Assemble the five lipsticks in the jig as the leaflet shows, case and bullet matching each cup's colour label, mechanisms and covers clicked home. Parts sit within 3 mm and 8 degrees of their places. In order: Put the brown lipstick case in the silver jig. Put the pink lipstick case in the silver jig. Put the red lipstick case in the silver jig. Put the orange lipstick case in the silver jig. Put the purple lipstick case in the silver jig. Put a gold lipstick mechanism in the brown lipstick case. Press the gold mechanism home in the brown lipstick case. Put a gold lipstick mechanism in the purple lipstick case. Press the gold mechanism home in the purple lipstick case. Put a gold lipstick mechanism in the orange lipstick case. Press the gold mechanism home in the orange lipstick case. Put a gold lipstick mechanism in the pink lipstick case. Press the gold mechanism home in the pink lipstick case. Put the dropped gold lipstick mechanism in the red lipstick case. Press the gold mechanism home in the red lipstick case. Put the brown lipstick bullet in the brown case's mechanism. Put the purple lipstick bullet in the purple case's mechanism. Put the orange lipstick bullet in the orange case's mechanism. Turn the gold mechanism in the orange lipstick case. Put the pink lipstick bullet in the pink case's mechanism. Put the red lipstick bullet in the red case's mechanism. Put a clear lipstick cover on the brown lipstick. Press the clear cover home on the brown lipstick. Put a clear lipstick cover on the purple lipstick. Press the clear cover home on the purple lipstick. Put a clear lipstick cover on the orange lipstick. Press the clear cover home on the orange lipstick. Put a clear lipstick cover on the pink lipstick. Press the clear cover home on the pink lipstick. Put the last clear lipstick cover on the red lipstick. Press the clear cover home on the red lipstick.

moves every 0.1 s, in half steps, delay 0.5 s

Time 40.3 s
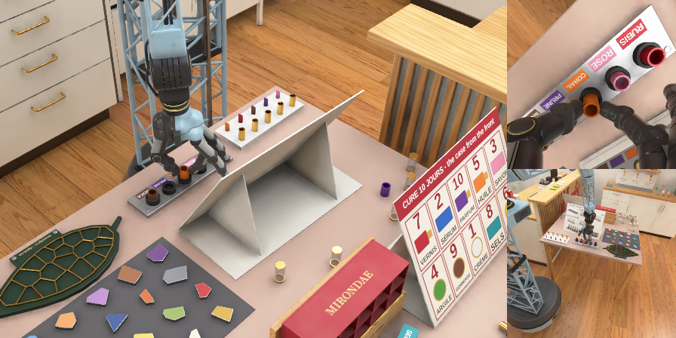C543 R473778536505600500600495507017t500478675i530599675m500519678r470599675e462598571

R500498500500498500500t500499500m500499500
Rm500501500
R500500500500502500500t500499500
Rt500499500m500501500
Rt500499500
Rt500496500m500504500
hold
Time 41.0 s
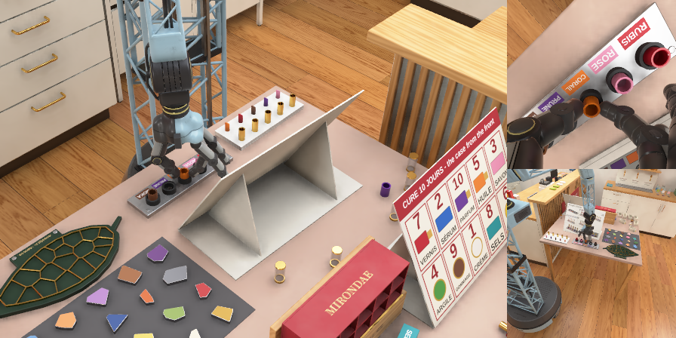C543 R473779536505600500600495508018t500478675i530599675m500519678r470599675e462600571

Ri500506497r500506497
R502496500t500499500i500514491r500514491
R504480499500498500500t500496500i500518488m500504500r500518488
R511460498500496500500i500516489m500504500r500516489
R534438495500490500500i500512491r500512491
R563426494500482500500i500507494r500507494
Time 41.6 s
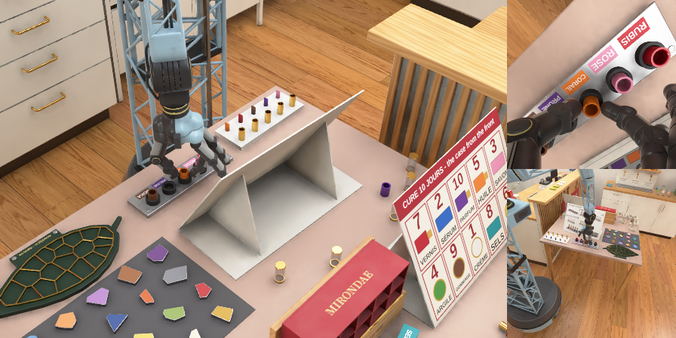C543 R473779536505600500600495507025t500474676i530599675m500523678r470599675e462600571

R589416489500474500500i500504496r500505496
R603412489502470500500i500503497
R606410487502468500500
R606410487502468500500
R604410487500468500500
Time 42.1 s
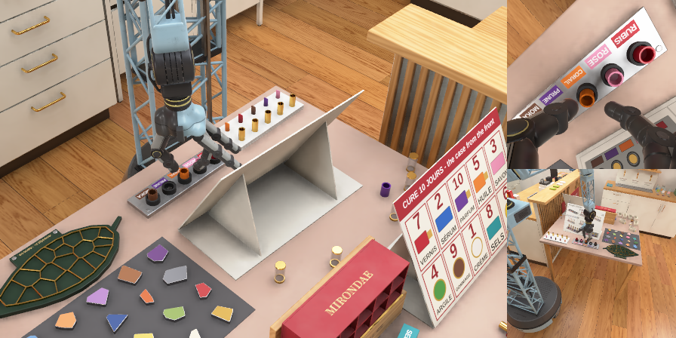C543 R475772535505600500599495510034t500470676i530620661m500528678r470620661e464594573

R604408487500468500500
R604408485500468500500
R604408483502470500500
R604410483502472500500
R609414482500472498500
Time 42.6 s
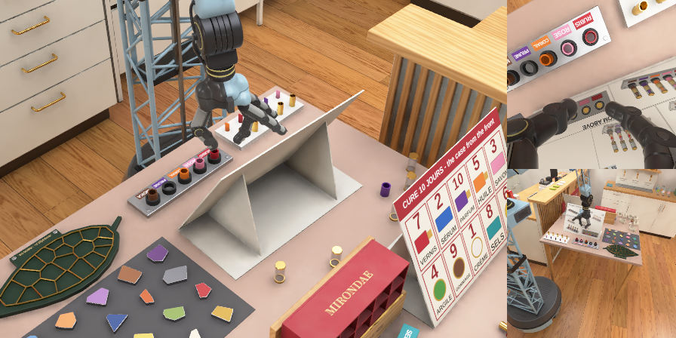C543 R500750532504600501593496535035t500470676i530624657m500528678r470624657e476578581

R614426479500472498500e544490512
R618440478502474500500e553504502
R623470475502474500500
R621500474500474500500
R615538473500472500500
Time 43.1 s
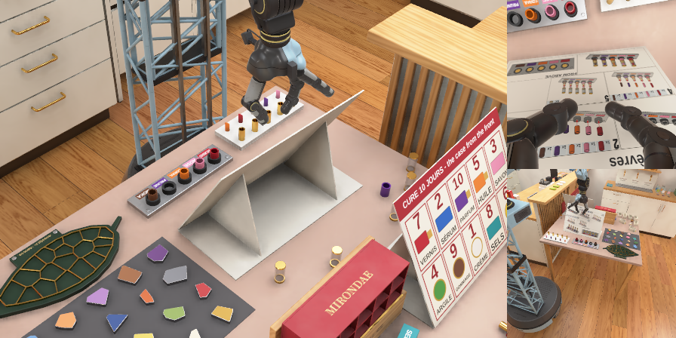C543 R527726528503600502580496560035t500470676i530625657m500528678r470624657e485567589

R611566474500472500500
R603592478500472500500
R592604482498472500500
R582612490498472498500
R575618497497474497500
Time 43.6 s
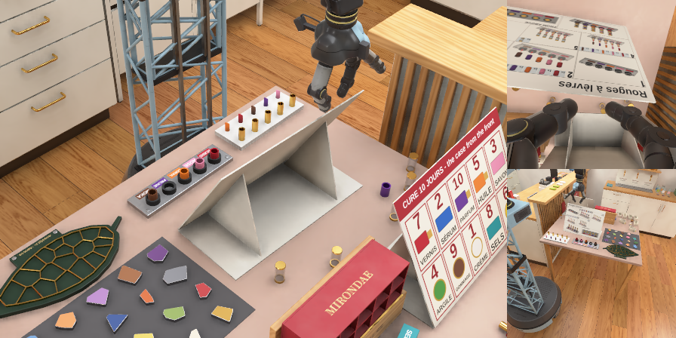C543 R557714522503600504563495577035t500470676i530625657m500528678r470624657e498570588

R562624508497474497500
R550626524497474497500
R529622544498476498500
R514614556498480498500
R501590549496488499500
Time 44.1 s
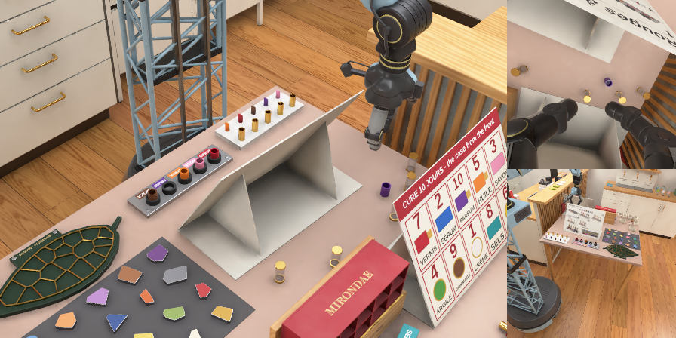C543 R582736517501600506542495591035t500470676i530625657m500528678r470624657e516596577

R496562534496494499500
R496530516498498498500
hold
hold
R498500500
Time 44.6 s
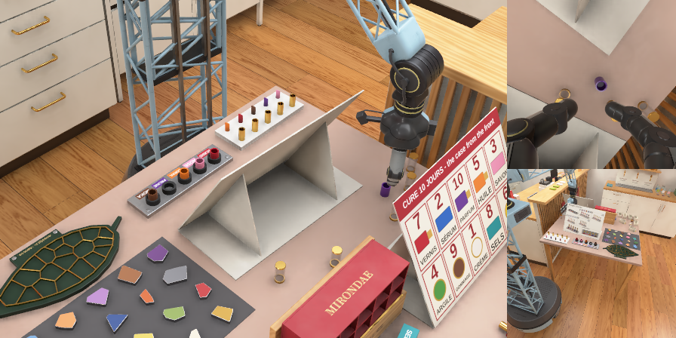C543 R593767524501600506522494597035t500470676i530625657m500528678r470624657e527618573

R500502500t500501500m500498500
R498510500m500497499
R498520502t500504499i500496504m500493498r500497503
R500528502t500502500i500501500m500498500r500500499
R500528502t500505501m500497501r500501499
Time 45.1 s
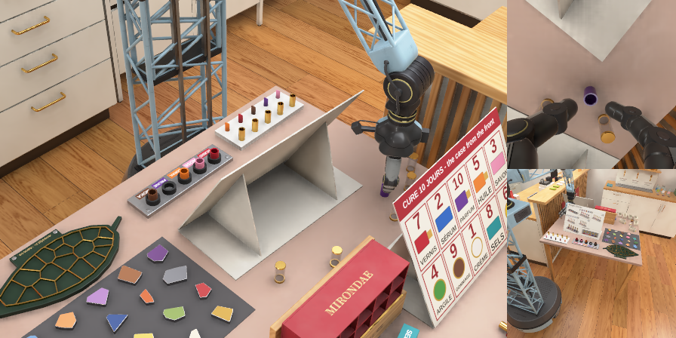C543 R593775529501600504519495598035t500470676i530625657m500528678r470624657e528621573

R500522500t500507501i500501499m500498501r500502498
R500514498t500504500m500496500
R500508500t500505500m500495500
Rt500505500m500495500
Rt500502500m500498500
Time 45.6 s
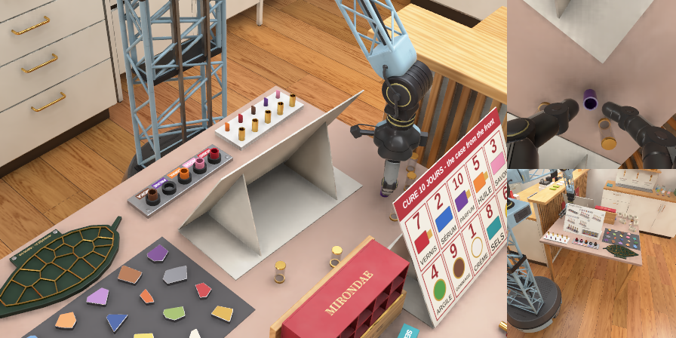C543 R593779529501600505519495598028t500472675i530623658m500523677r470623659e529624573

Rt500504499i500500499m500495498r500497503
R500496498t500506497i500496503m500490496r500493506
R501476494t500507497i500492506m500489496r500493506
R500448484500502502500t500508497i500493505m500488496r500492506
R494420462500510502500i500496503r500492506
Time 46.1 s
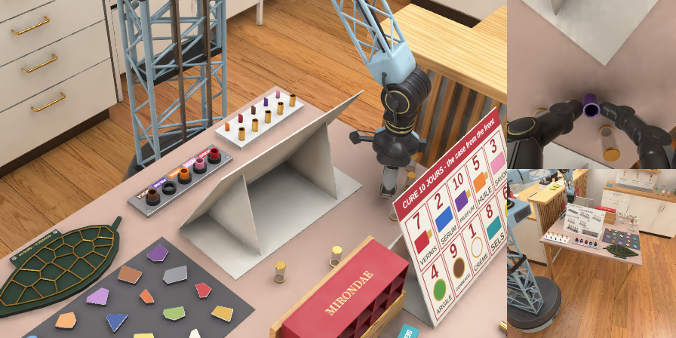C543 R592782529501600504519495598019t500478676i530623659m500520678r470625657e529627572

R487402440502518500500i500499501r500492506
R477392429502524500500r500492505
R467388431502526500500i500501499r500492505
R457384445500528500500r500492505
R445384461500530500500r500492505
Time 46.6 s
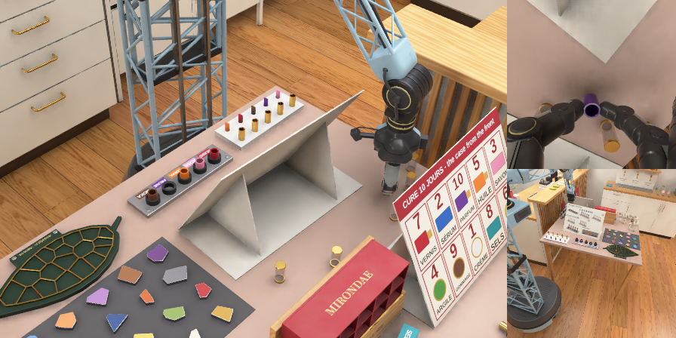C543 R593778527501600504519496598016t500479676i530610669m500519678r470618663e529624573

R434384475500532500500i500497502r500493504
R427386487502532500500i500495503
R421390496502530500500
R415396503502530500500
R403406511502528500500
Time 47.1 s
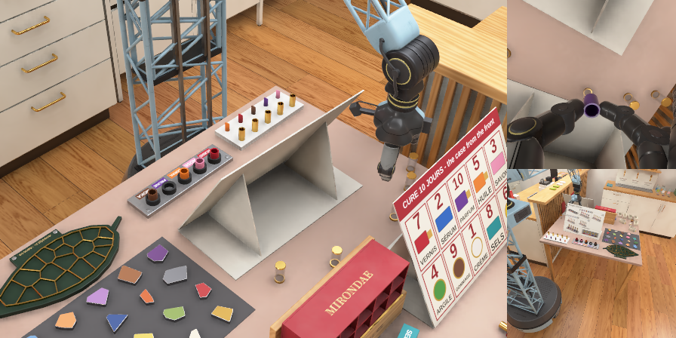C543 R586750512502600504539495592016t500479676i530608670m500519678r470605671e520609573

R393420519502526500500i500498501r500498500
R381444526502524502500
R374468529502524502500i500498501r500498501
R372502530502522500500i500498501r500498501
R374530531502520500500
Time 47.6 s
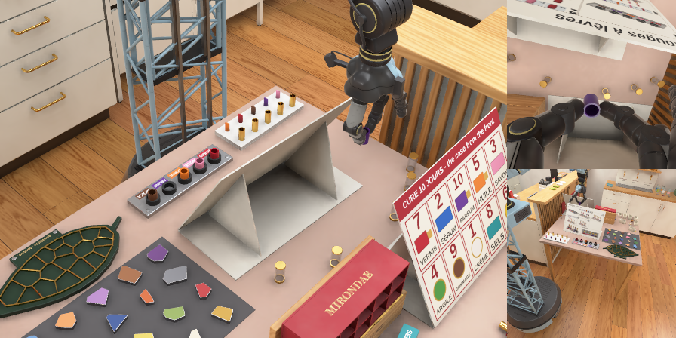C543 R567722509503600503563495578016t500479676i530604673m500519678r470599675e506585579

R379556528502520500500
R388572522502522500500
R395584519500522500500i500498501
R398590516500524500500
R402594515500524500500
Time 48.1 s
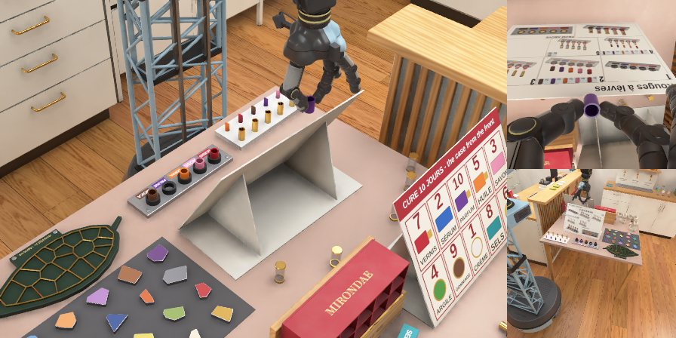C543 R537710515504600502578496562016t500479676i530601674m500519678r470596676e489566589

R405594513500524500500
R403594513500526502500
R401592512500526502500
R400592514500526500500
R400590514500526500500
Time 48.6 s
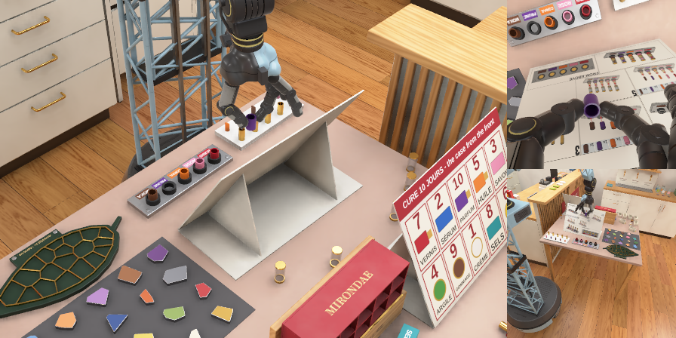C543 R509728521505600502589495546016t500479676i530600675m500519678r470595676e476569587

R403588513500526500500
R413584511498522502500
R437572508498516502500
R464554504
R485528503500504500500
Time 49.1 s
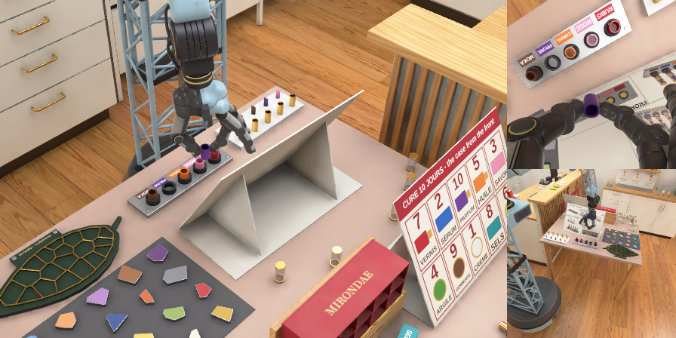C543 R484752524505600502597495525016t500479676i530599675m500519678r470595676e465583578

hold
hold
hold
R500506500
R498512500
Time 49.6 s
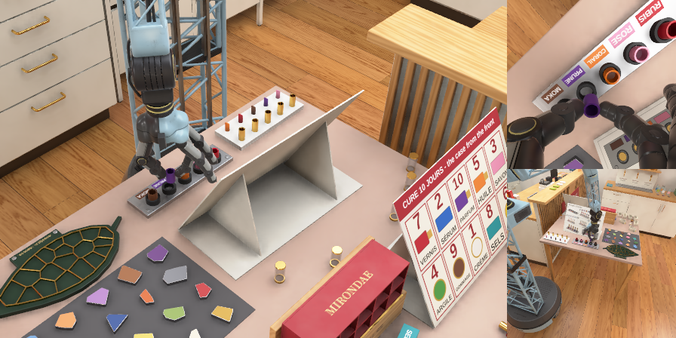C543 R465772526505600501600495508016t500479676i530599675m500519678r470595676e455597573

R498516500
R498516500
R500520502
R500520502
R500516500
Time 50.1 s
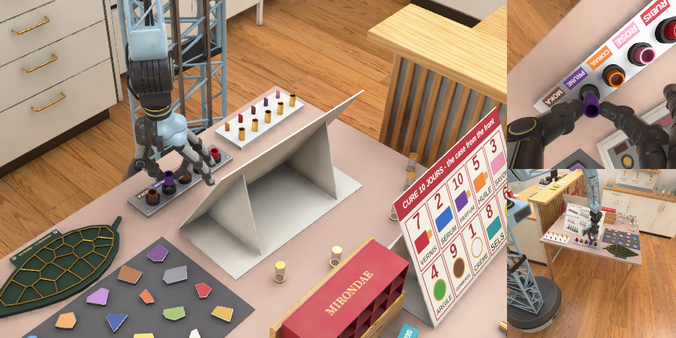C543 R464774527505600501600495507016t500479676i530599675m500519678r470595676e454598572

R500510500498500500500
hold
hold
hold
R500500500t500504499m500494498
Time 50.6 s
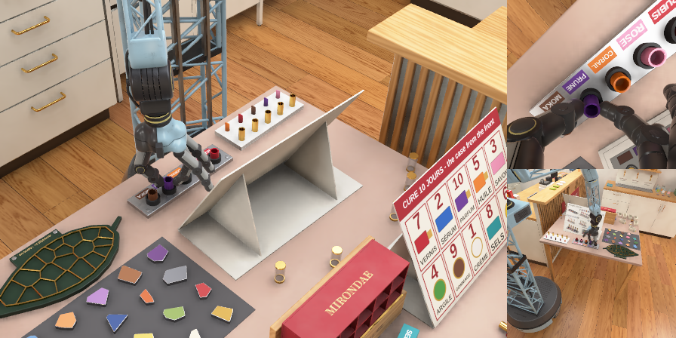C543 R464779527505600501600495507016t500479676i530599675m500519678r470595676e454603571

R500498500500498500500t500499500m500499500
Rm500501500
R502500500500500500500t500499500
R502500500500502500500t500499500m500501500
Rt500499500
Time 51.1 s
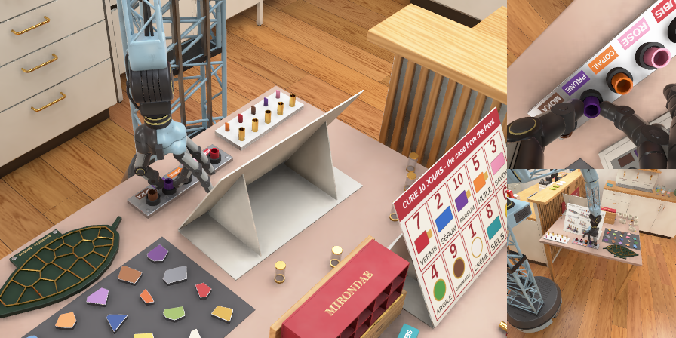C543 R464779527505600500600495507016t500479676i530599675m500519678r470595676e454603571

R500500500t500495500i500502499m500505500r500502499
Rt500494500i500513492r500515492
Ri500515490r500517491
R500496500t500499500i500515490m500501500r500516490
R502484502t500499500i500514489m500501500r500515489
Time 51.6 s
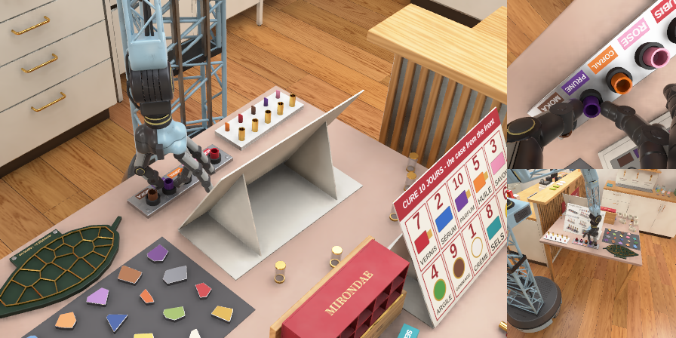C543 R464779526505600500600495507020t500477676i530599675m500521678r470595676e454603571

R505468505i500511491r500513490
R519464523
R539466544i500504497r500505496
R562472570
R578474588
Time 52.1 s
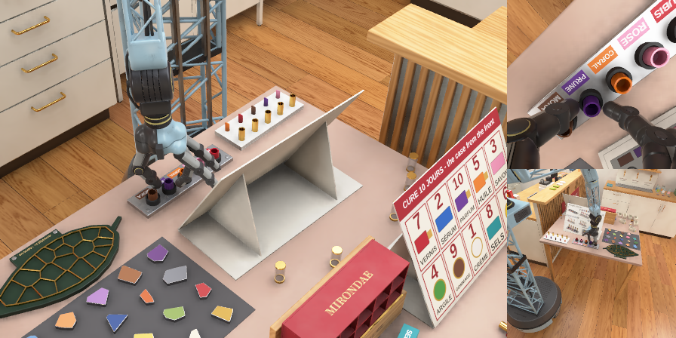C543 R464779526505600500600495507030t500472676i530615665m500525678r470612667e454603571

R586478598
R588482598
R588492600
R588500598502500498500
R583508595
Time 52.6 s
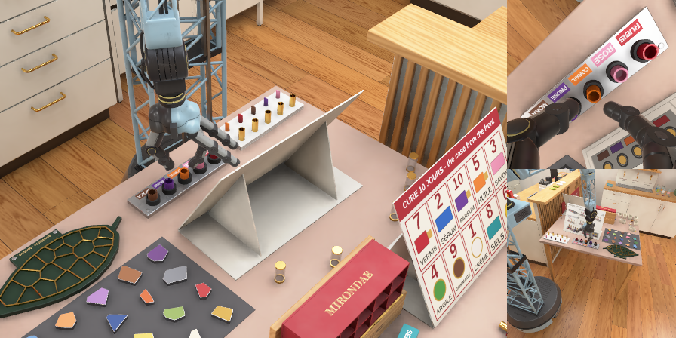C543 R473771537505600500600495507031t500472676i530625657m500526678r470625657e460593574

R575510587
R557516566
R538518541
R516512518
hold
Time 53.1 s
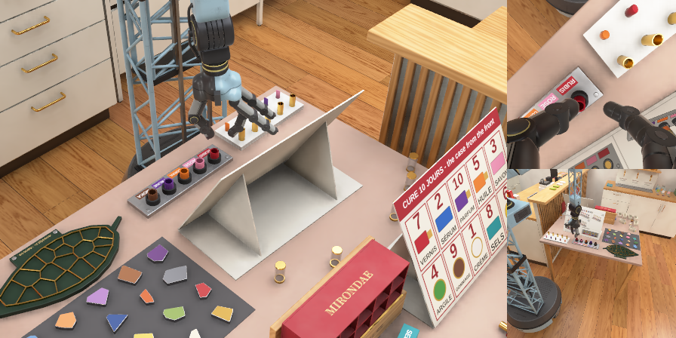C543 R496768562506600500600494507031t500472676i530625657m500526678r470625657e482584577

R500500500
hold
R500502500t500502500m500498500
R500512500t500503499m500496499
R500522502t500506499i500496503m500492498r500496503
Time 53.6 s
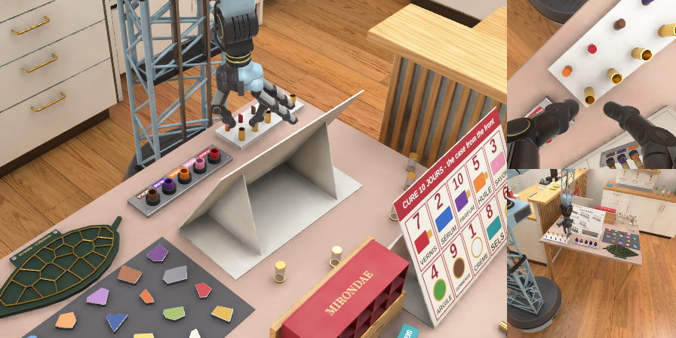C543 R507771574506600500600494507031t500472676i530625657m500526678r470625657e497586577

R500530500t500503500i500500499m500498500r500500499
R500530500t500501500i500501499r500501499
R500524500t500503499i500499501m500496499r500499501
R500516500t500502500i500501499m500498500r500501499
R500508500t500504501m500496501
